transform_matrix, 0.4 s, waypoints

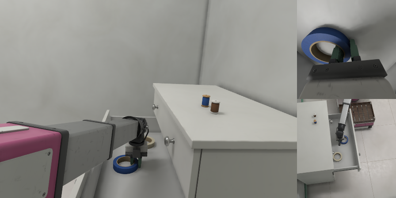R 775 -308 14, 1 0 -100, 0 -100 0, 21. Camera 31 -275 501, 97 -10 -24, -9 -99 5
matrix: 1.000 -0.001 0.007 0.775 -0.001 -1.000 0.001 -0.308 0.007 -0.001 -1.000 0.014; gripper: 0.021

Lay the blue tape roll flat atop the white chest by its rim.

matrix: 1.000 -0.001 0.007 0.776 -0.001 -1.000 0.001 -0.308 0.007 -0.001 -1.000 0.156; gripper: 0.000
